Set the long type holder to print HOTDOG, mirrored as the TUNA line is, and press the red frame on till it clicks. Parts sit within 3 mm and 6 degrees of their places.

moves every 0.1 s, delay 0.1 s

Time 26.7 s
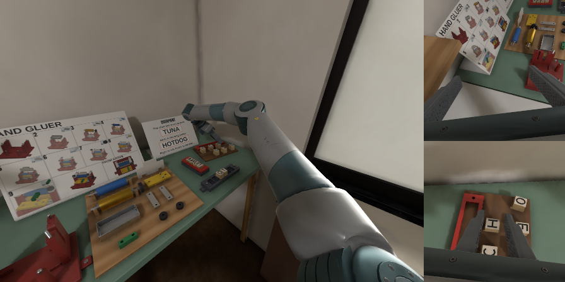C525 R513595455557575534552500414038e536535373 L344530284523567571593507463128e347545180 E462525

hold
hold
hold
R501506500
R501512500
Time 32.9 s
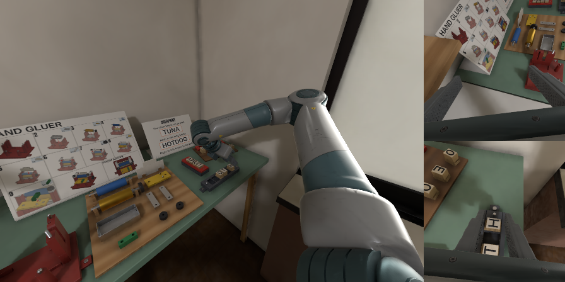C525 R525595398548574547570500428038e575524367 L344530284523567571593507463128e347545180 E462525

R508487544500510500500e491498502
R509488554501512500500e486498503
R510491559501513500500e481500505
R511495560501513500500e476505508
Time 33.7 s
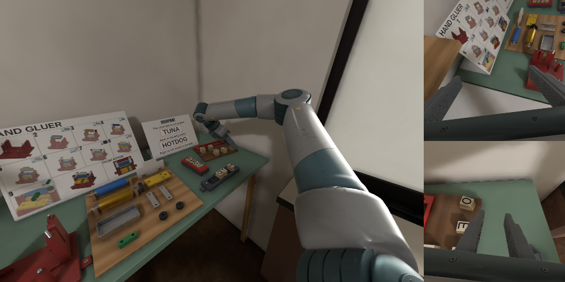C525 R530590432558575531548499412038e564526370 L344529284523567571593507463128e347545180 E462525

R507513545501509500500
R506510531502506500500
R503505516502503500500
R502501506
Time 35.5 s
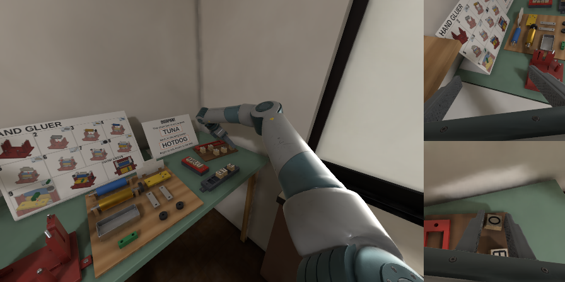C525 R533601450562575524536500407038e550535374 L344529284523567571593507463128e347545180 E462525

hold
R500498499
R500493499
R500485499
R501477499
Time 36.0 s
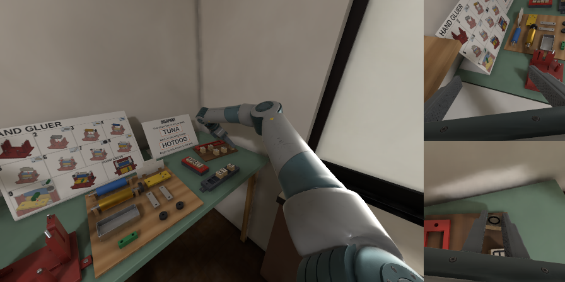C525 R533600450562575524536500407027e550535374 L344529284523567571593507463128e347545180 E462525

R501473497500499500500
R499477489500498500500
R496483478500496500500
R493487463500493500500
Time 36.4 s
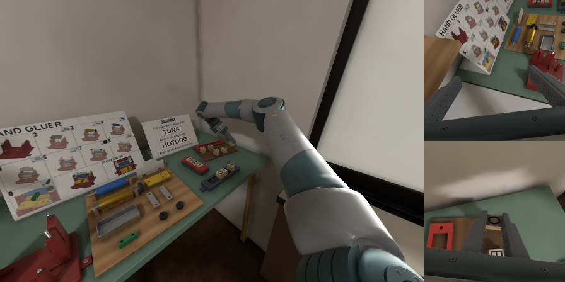C525 R533592449562575524537500407027e551531373 L344529284523567571593507463128e347545180 E462525

R490488452500490500500e530482491
R489490444499489500500e530482490
R489492442499489500500
R489495441499489500500
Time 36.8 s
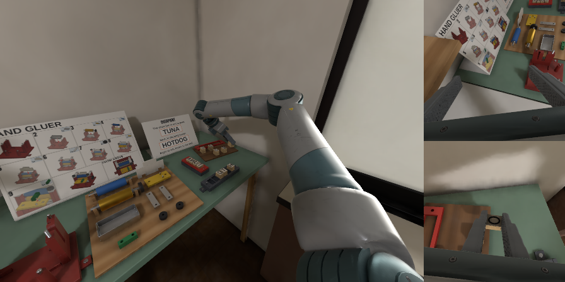C525 R529588435559575532547501412027e562525370 L344529284523567571593507463128e347545180 E462525

R489498441499489500500
R488501441499489500500
R488504441498489500500
R489506444498490500500e503495497
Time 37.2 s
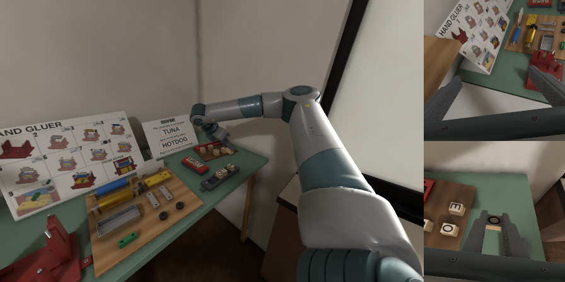C525 R525587414553574540559501419027e571522367 L344530284523567571593507463128e347545180 E462525

R490507449499491500500
R492507459499493500500
R494507471499495500500
R497511483499497500500
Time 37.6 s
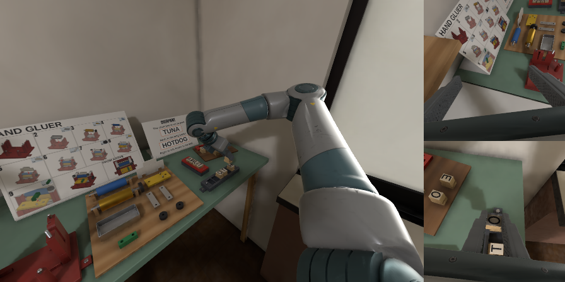C525 R521589397548574546568501427027e572521366 L344529284523567571593507463128e347545181 E462525

R499516492
R500519497
R501517499
R501511500
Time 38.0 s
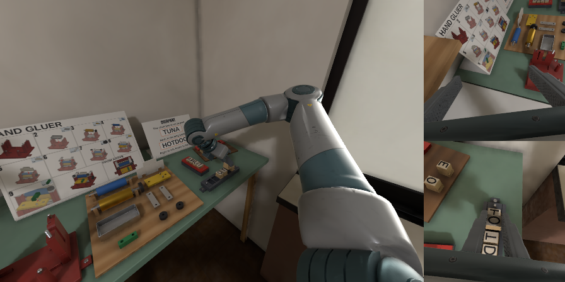C525 R520594393547575547570500429027e571522367 L344529284523567571593507463128e347545181 E462525

hold
hold
hold
R501501500
R501502500
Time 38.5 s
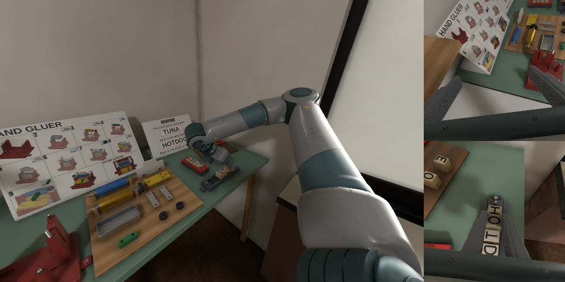C525 R520597393547575547570500429027e570524368 L344529284523567571593507463128e347545180 E462525

R501504500
R501506499
R501507499
R501508499
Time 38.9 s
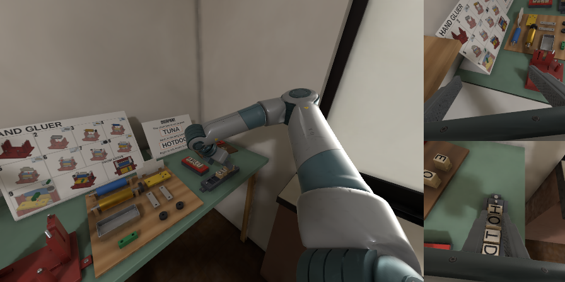C525 R520599393547575546570500429027e570525368 L344529284523567571593507463128e347545180 E462525

hold
hold
hold
R501500500500500500511
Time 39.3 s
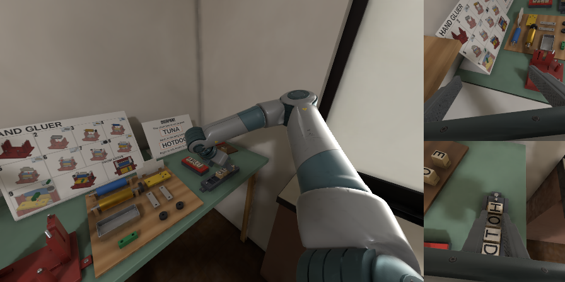C525 R521601393547575547570500429027e570526369 L344529284523567571593507463128e347545181 E462525

hold
hold
hold
hold
R500494499e498494499
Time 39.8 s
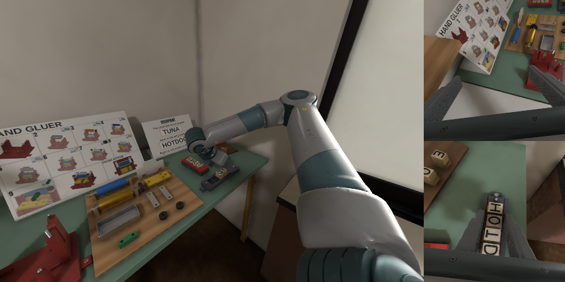C525 R521601393547575547570500429038e570526369 L344529284523567571593507463128e347545180 E462525

R500488499
R500482500
R501480501500501500500
R498481510500502500500
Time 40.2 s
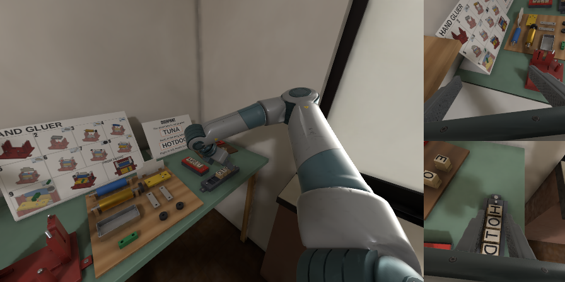C525 R520597393547575547570500429038e570524368 L344530284523567571593507463128e347545180 E462525

R495483522500504500500
R490485538500506501500
R487487549500508501500e477497503
R485491556500509501500e470499505
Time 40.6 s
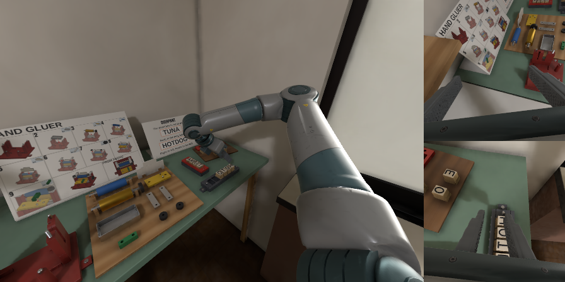C525 R518591402550575543566500425038e568522368 L344530284523567571593507463128e347545180 E462525

R485496559500509501500e464503507
R485504560500509501500e460510509
R485511558500508501500e457514509
R487514549501507500500
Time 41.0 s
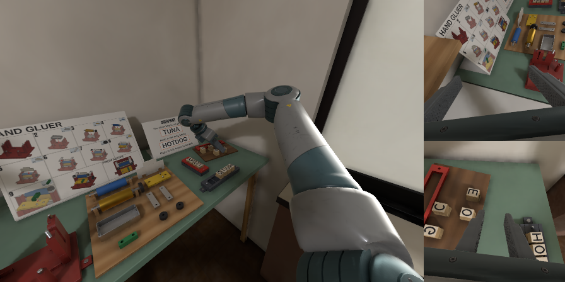C525 R512591422554576536557499418038e557522370 L344530284523567571593507463128e347545180 E462525

R490514538501505500500
R494509523
hold
hold
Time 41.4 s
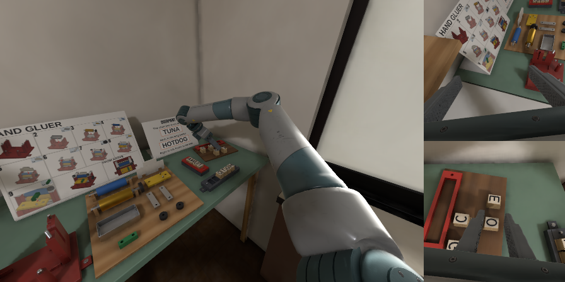C525 R509595434556576532551499414038e545527372 L344530284523567571593507463128e347545180 E462525

R501500500
hold
hold
hold
hold
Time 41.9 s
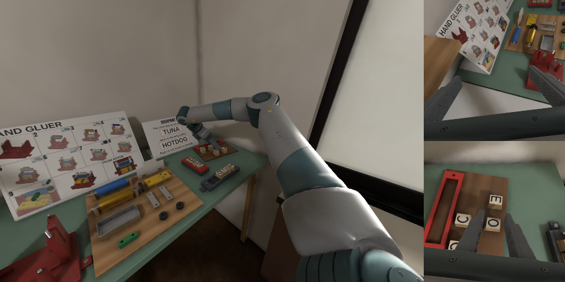C525 R509595435556576533552500414038e545528372 L344530284523567571593507463128e347545180 E462525

R501500500
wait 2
R502507499
R502513499
R502516500
R501512500
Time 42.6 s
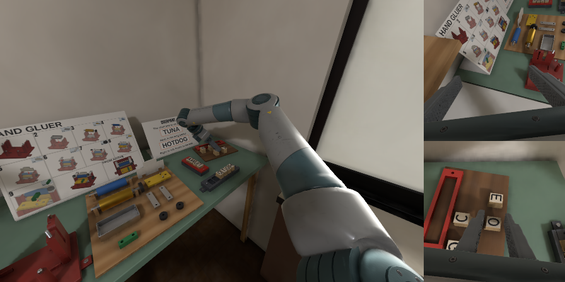C525 R509598435556576533552500414038e545529372 L344530284523567571593507463128e347545180 E462525

R501507499
R501502499501500501462
hold
hold
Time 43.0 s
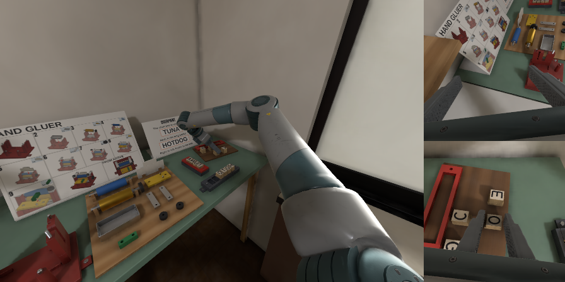C525 R509601435555576534552500414027e545530373 L344530284523567571593507463128e347545180 E462525

hold
R501498500
R501493500
R501485499
R501477499
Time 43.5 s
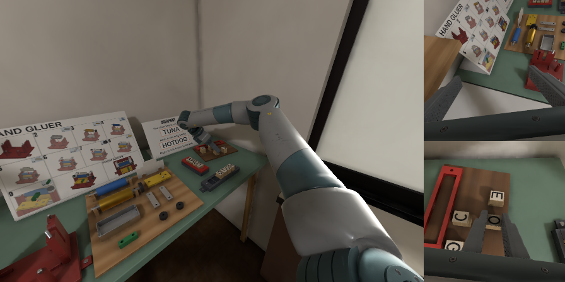C525 R509600435555576534552501414027e546530372 L344530284523567571593507463128e347545180 E462525

R501472497
R501473490500499500500
R500476480500497500500
R500477466500496499500
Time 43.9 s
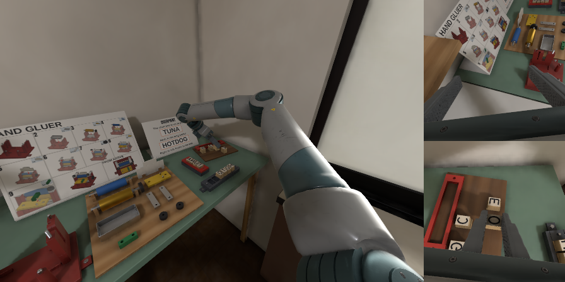C525 R509591433555576534553501415027e547526371 L344530284523567571593507463128e347545180 E462525

R499476455499495499500
R499477447499495500500e516480491
R498481443499494500500
R498489441499494500500
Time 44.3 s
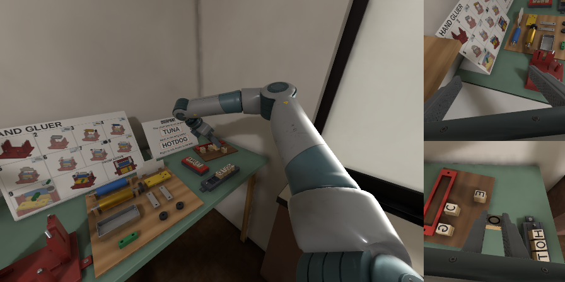C525 R508583418552576538558501419027e553520369 L344530284523567571593507463128e347545180 E462525

R499496441499494500500e509488494
R499505441499494500500e502483492
R499512442499494500500e497483492
R498518445499494500500
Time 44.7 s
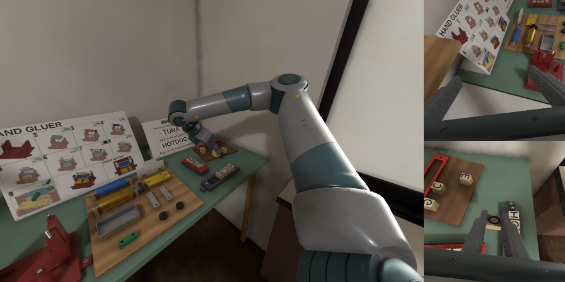C525 R507583397549576543565501424027e558514366 L344530284523567571593507463128e347545180 E462525

R499521451499495500500
R499519462
R500517473499498500500
R500517485
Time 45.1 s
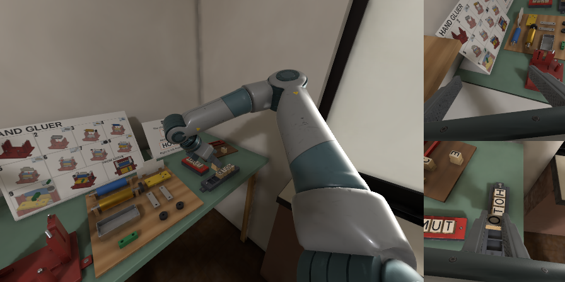C525 R507589382547576546569501428027e556512365 L344530284523567571593507463128e347545181 E462525

R501519493
R501519498
R501518499
hold
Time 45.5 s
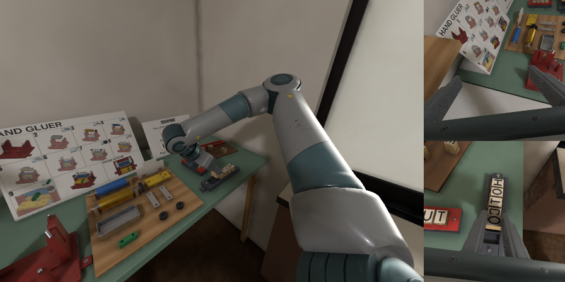C525 R507595379547576545570500428027e553514366 L344530284523567571593507463128e347545180 E462525

R501505499
hold
hold
R501500500
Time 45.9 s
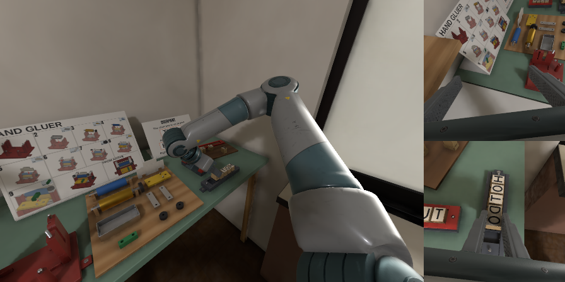C525 R507598379546576545570500428027e553516367 L344530284523567571593507463128e347545180 E462525

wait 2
R501501500
R501503500
R501506500
R501508500
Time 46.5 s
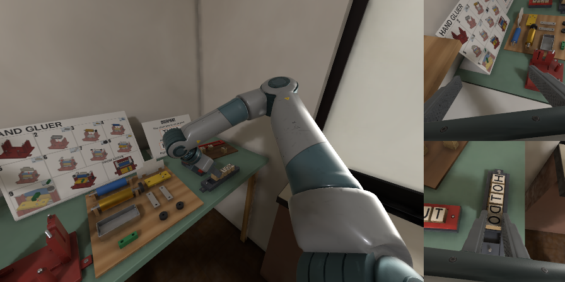C525 R507598379546576545570500428027e553516367 L344530284523567571593507463128e347545180 E462525

R501508500e496502501
R501505500
hold
hold
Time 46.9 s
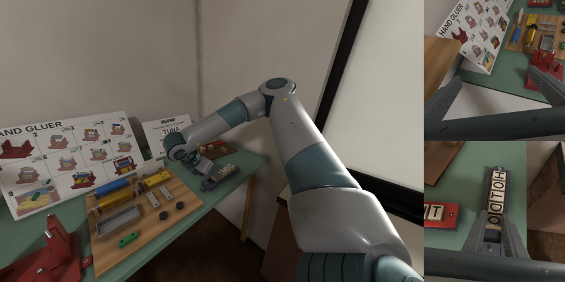C525 R507601379547576545570500428027e552517368 L344529284523567571593507463128e347545180 E462525

hold
R501500500500500500511
hold
hold
hold
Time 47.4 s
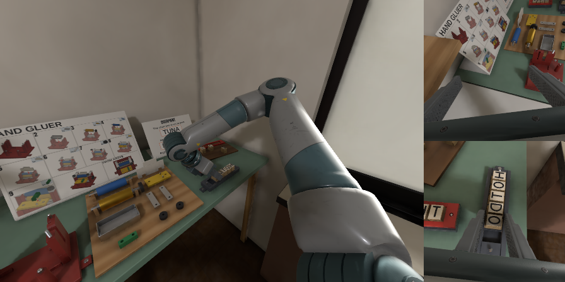C525 R507601379547576545570500428038e552517368 L344529284523567571593507463128e347545181 E462525

R501496499
R501491499
R501485500
R501481500
R500481505
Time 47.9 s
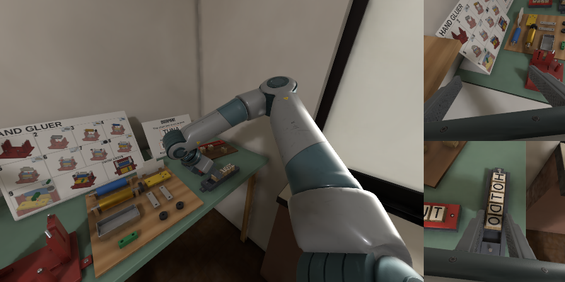C525 R507599379546576545570500428038e552516367 L344529284523567571593507463128e347545180 E462525

R497484515500501500500
R493487530500503500500
R489488544500504500500
R486489553501505500500e485502502
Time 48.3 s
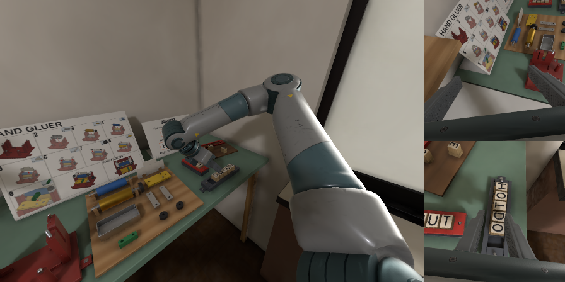C525 R505593384547576545569500427038e553514366 L344529284523567571593507463128e347545181 E462525

R485490557501506500500
R485493558501506500500
R485496558501505500500
R485500559501505500500
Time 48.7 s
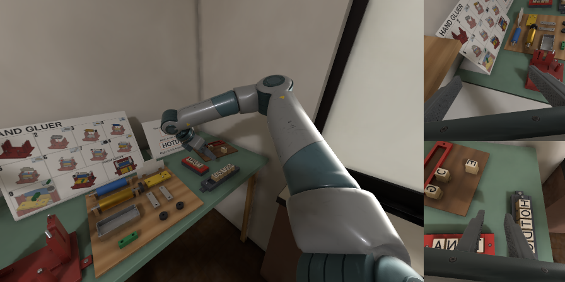C525 R500590403551576541563499422038e548516367 L344530284523567571593507463128e347545180 E462525

R485504559502505499500
R485507559502505499500
R484511558502505500500
R486512552501505500500
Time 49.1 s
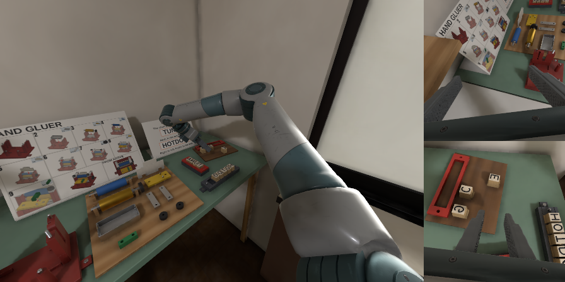C525 R494591423554575537557499418038e536521369 L344530284523567571593507463128e347545180 E462525

R488512544
R492509530502502500500
R496504516
R499501506
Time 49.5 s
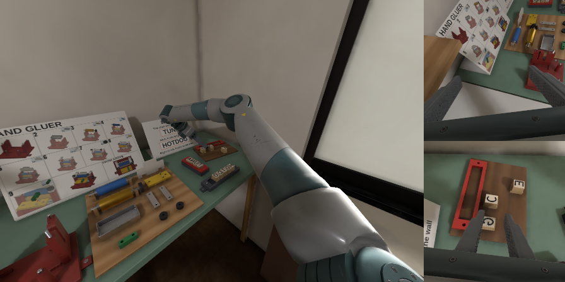C525 R490595439556575534553499415038e523530370 L344530284523567571593507463128e347545180 E462525

hold
hold
hold
R502507500500500500500
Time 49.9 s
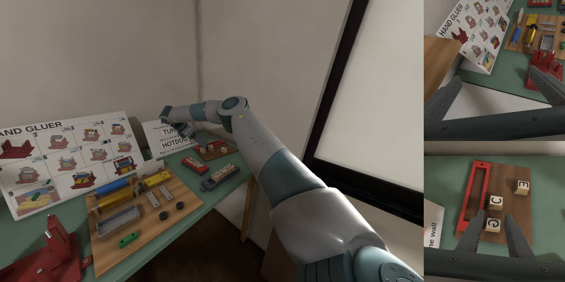C525 R489595441556575535553500415038e521531370 L344530284523567571593507463128e347545180 E462525

R502514500
R502517499
R501513499
R501507499
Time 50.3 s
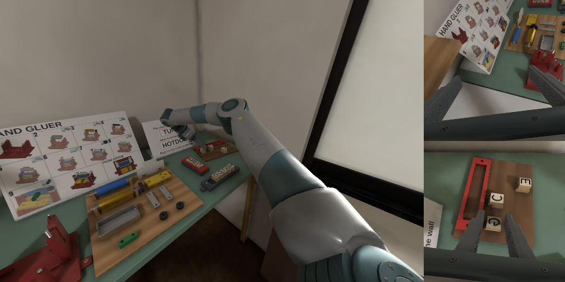C525 R489599441556575535553500415038e521533370 L344530284523567571593507463128e347545180 E462525

R501502500500500500462
hold
hold
hold
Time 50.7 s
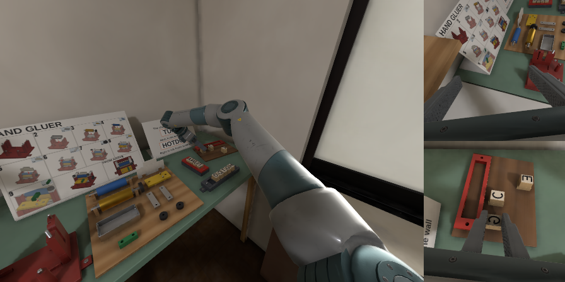C525 R489601441557575535553500415027e521534370 L344530284523567571593507463128e347545180 E462525

R501498499e495498498
R501492499
R501485499
R501477499
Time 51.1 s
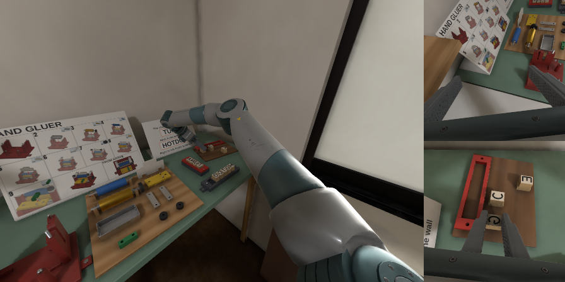C525 R489600441557575535553500415027e521533370 L344530284523567571593507463128e347545180 E462525

R502473498
R504474490
R506477479500498500500
R508478465500497500500
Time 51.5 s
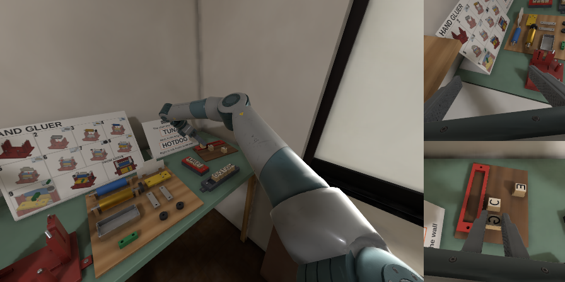C525 R490591439556575535553500415027e522528369 L344530284523567571593507463128e347545180 E462525

R510477454500496500500
R511478447499496500500
R512481443499495500500
R512487442499495500500
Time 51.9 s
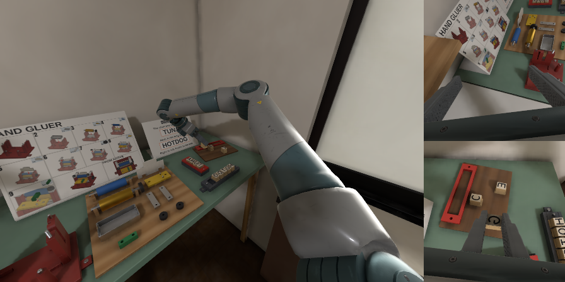C525 R493584424554574539558501418027e533519368 L344530284523567571593507463128e347545180 E462525

R513492441499495500500e526483494
R513498440499495500500e521486494
R513502440499495500500e517489495
R512509440498495500500e512494497
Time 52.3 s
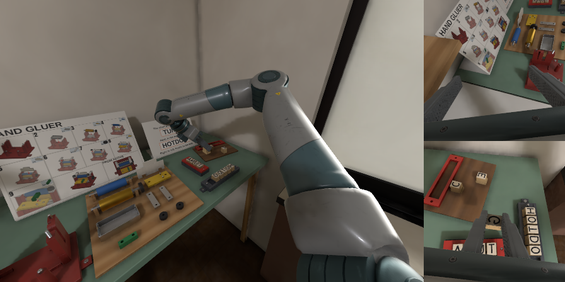C525 R497581403551574543564501423027e544512366 L344530284523567571593507463128e347545180 E462525

R512513442498496500500
R512518446499496500500
R511519451499496500500
R508517461
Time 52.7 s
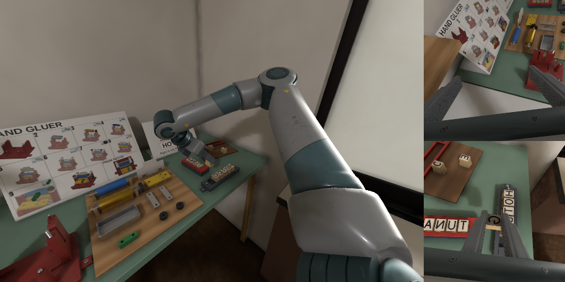C525 R501586384548575546568501427027e548510365 L344530284523567571593507463128e347545180 E462525

R506515472499498500500
R503516484
R502518493
R501519498
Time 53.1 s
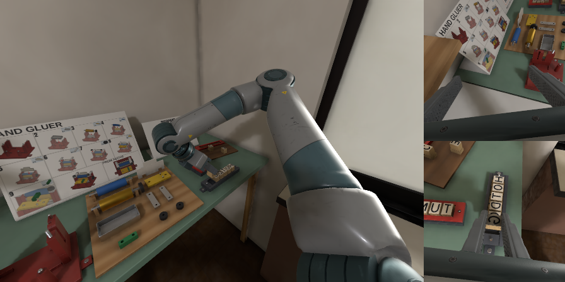C525 R502592375547575547570501429027e547511365 L344530284523567571593507463128e347545180 E462525

R501517499e493508503
R501511499e495504502
R501505499
hold
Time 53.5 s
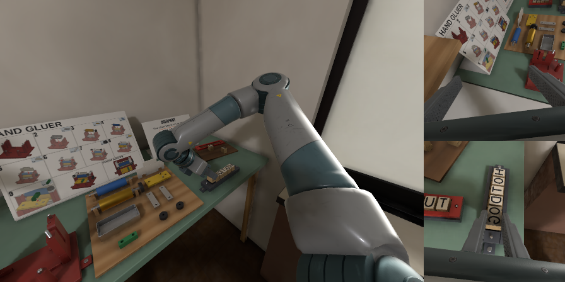C525 R502597374547575547570500429027e545514366 L344530284523567571593507463128e347545180 E462525

hold
hold
R501501500
R501502500
R501504500
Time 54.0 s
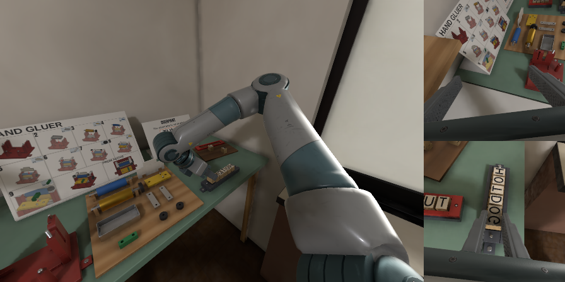C525 R502598374547575547570500429027e545514367 L344530284523567571593507463128e347545180 E462525

R501506500
R501508500
R501508500
R501506500
